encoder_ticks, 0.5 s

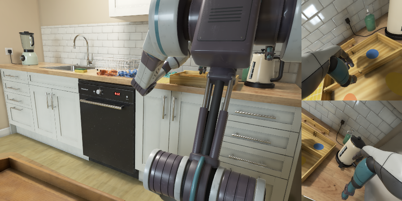R joints 90 37 -40 123 47 -111 55, 681 -131 1104, 0 0 -100, 100 0 0, 119, tips 21 -14 152, 30 130 154, 6 130 155. L joints 68 35 -20 113 37 -99 31, 757 248 993, 0 -5 -100, -100 0 0, 34, tips 21 -30 153, 30 -85 154, 6 -85 154. Torso joints 422. Base. Camera -601 -84 1128, 85 46 -25, 48 -88 3
3071,2465,1590,3445,2584,780,2670,119,21,-14,152,30,130,154,6,130,155,2827,2449,1818,3330,2464,921,2404,34,21,-30,153,30,-85,154,6,-85,154,422,0,0,2048

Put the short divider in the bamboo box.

3071,2466,1591,3445,2584,780,2670,119,21,-14,152,30,130,154,6,130,155,2852,2447,1821,3328,2475,897,2404,36,21,-30,153,30,-86,154,6,-86,154,422,0,0,2048
